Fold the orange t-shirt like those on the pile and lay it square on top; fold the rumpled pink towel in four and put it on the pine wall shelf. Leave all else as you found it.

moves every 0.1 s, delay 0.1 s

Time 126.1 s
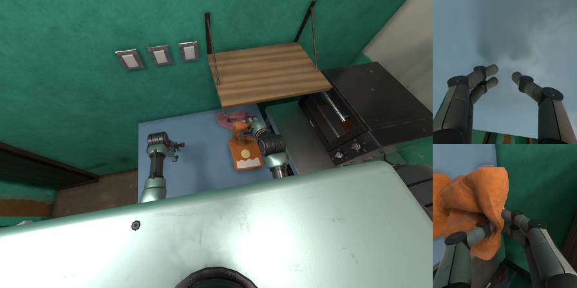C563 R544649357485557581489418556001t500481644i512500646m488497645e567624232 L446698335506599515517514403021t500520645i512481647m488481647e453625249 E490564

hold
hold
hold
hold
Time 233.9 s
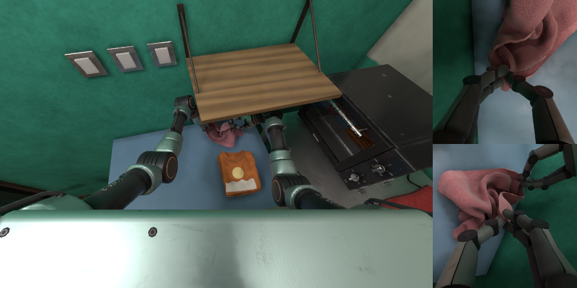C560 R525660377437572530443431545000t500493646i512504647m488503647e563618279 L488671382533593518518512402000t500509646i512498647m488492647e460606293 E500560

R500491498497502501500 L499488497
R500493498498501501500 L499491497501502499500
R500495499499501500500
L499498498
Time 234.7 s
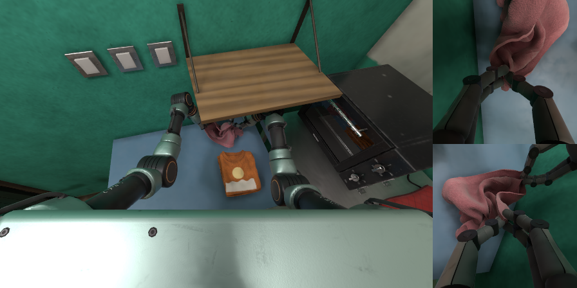C560 R525656377438573529445433550000t500493646i512504647m488503647e563618280 L488666381535592518515514402000t500509646i512498647m488492647e459608291 E500560

R498496497498503503500 L496493495501501500500
R498494496497504504500 L494491494502502500500
R498494495496505504500 L493489494503502500500
R497494495495506504500 L493488494503502500500
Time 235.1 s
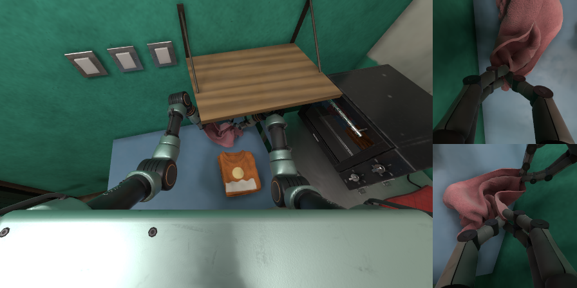C560 R524654376436571529450433555000t500493646i512504647m488503647e563619279 L486663380536591519513516402000t500509646i512498647m488492647e459610289 E500560

R496493494494507505500 L492487493503502500500
R496491494493508506500 L490486492504502500500
R496491494493509507500 L489484491504503499500
R495490494493510508500 L489482490504503499500
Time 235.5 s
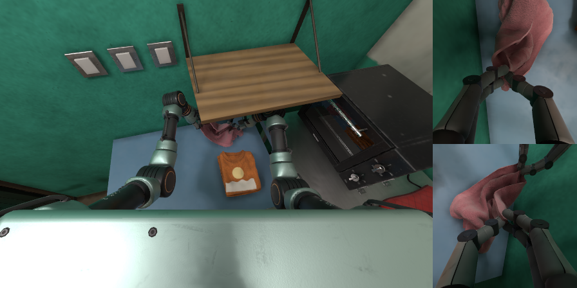C560 R523651374434569530462436567000t500493646i512504647m488502647e563620277 L482658377536590523510521403000t500509646i512498647m488492647e458613285 E500560

R495490493492510508500m500480489 L489482490504503500500
R495490493492509507500 L489483491504503500500
R496491494493509507500 L489483491504503499500
R496492494494508506500 L490484492504503499500
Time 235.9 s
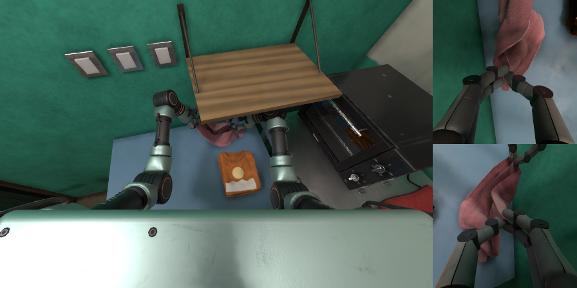C560 R521647371431565532480441578000t500493646i512504647m488502647e562621274 L477650373538588527506527404000t500509646i512498647m488492647e455617280 E500560

R496492494494507506500 L492487493504503500500
R496493495495507505500i500481490 L493488493503502500500
R497494496496506504500 L494489494502502500500m500510496
R498495496496505504500 L494491495502502500500
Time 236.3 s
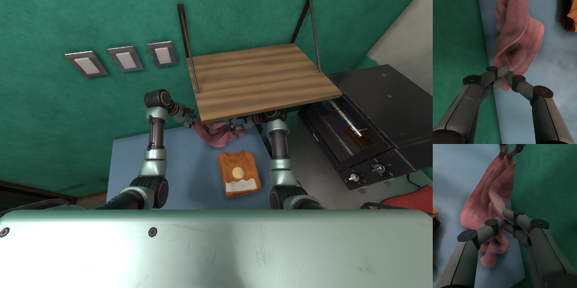C560 R519645370430563534493447584000t500493646i512503647m488502647e562622271 L474645371539587530503532405000t500509646i512498647m488492647e452619277 E500560

R498495497497503503500 L495493496502501500500
R499497498498502502500 L497495497
hold
hold
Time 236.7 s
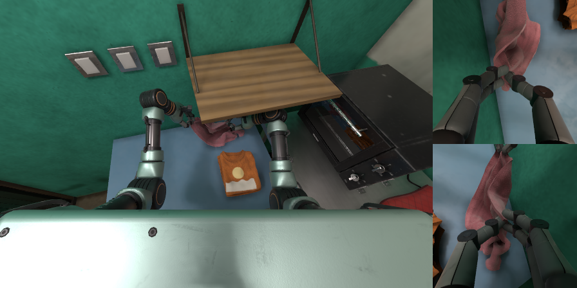C560 R519643369429561535499450587000t500493646i512503647m488502647e561623270 L472642369540586532501534406000t500509646i512498647m488492647e450619276 E500560

hold
hold
hold
L501499499
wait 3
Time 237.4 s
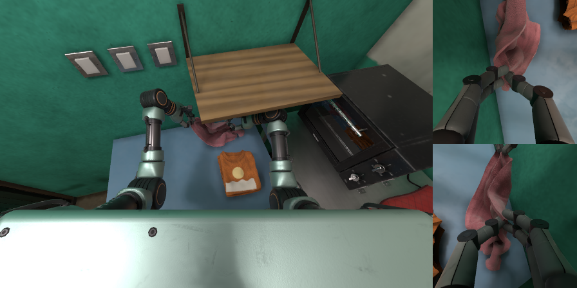C560 R519643369429561535499450587000t500493646i512503647m488502647e561623270 L472643370540586531501534406000t500509646i512498647m488492647e450619276 E500560

B498502502
B490509509
B479519519
B469527528
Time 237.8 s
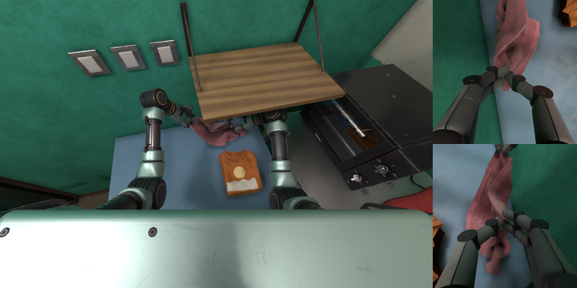C560 R518644368429561534499450587000t500493646i512503647m488502647e561622269 L472643369539587531501533406000t500509646i512498647m488492647e450619276 E500560

B461534536
B456539541
L498498498 B455539541
B457537540
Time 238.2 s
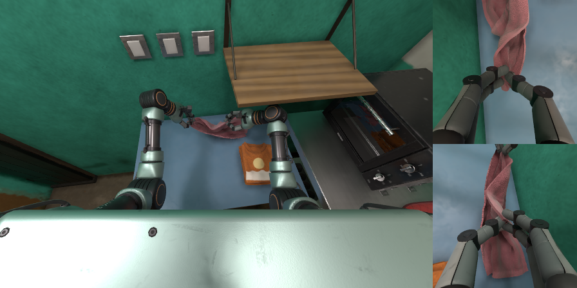C560 R519643368429561535499450587000t500493646i512503647m488502647e565623271 L473642369540586532501534406000t500509646i512498647m488492647e454620279 E500560

B461533536
B468528530
B477520522
B488511513
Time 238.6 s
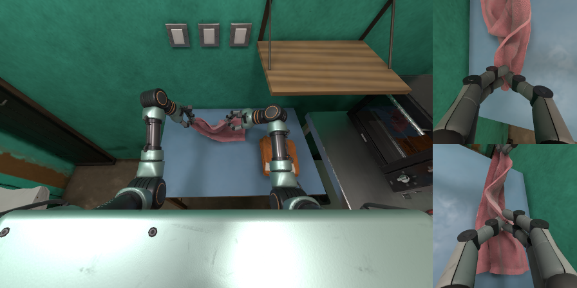C560 R519643369429561535499450586000t500493646i512503647m488502647e564623272 L473642370540586532501534406000t500509646i512498647m488492647e453619279 E500560

hold
hold
hold
hold
